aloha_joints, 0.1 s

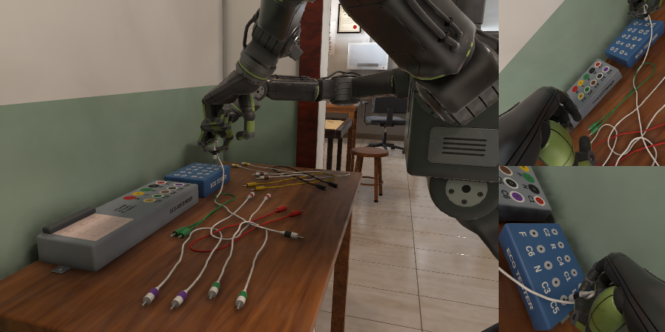R joints 77 46 -78 87 66 -54 10, 614 -211 86, 12 -9 -99, 85 52 6, 1, tips 18 34 107, 18 56 109, 6 45 63, -10 43 56, -22 42 51. L joints 135 49 -125 131 77 -56 70, 421 149 193, 0 0 -100, -97 25 0, 13, tips 18 -27 106, 18 -67 107, 6 -44 74, -10 -41 66, -22 -39 60. Torso joints 336. Base. Camera 133 888 333, 31 -92 -23, -95 -32 1
[2.356, 0.862, -2.177, 2.278, 1.341, -0.985, 1.223, 0.13, 0.018, -0.027, 0.106, 0.018, -0.067, 0.107, 0.006, -0.044, 0.074, -0.010, -0.041, 0.066, -0.022, -0.039, 0.060, 1.346, 0.801, -1.354, 1.521, 1.150, -0.943, 0.182, 0.01, 0.018, 0.034, 0.107, 0.018, 0.056, 0.109, 0.006, 0.045, 0.063, -0.010, 0.043, 0.056, -0.022, 0.042, 0.051, 0.336, 0.000, 0.000, 0.000]

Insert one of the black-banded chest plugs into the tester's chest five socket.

[2.356, 0.863, -2.177, 2.278, 1.341, -0.984, 1.223, 0.14, 0.017, -0.027, 0.107, 0.017, -0.067, 0.107, 0.006, -0.044, 0.074, -0.010, -0.041, 0.065, -0.021, -0.040, 0.059, 1.331, 0.801, -1.354, 1.516, 1.141, -0.925, 0.185, 0.00, 0.021, 0.055, 0.093, 0.024, 0.036, 0.094, 0.006, 0.045, 0.063, -0.010, 0.044, 0.056, -0.021, 0.042, 0.051, 0.336, 0.000, 0.000, 0.000]
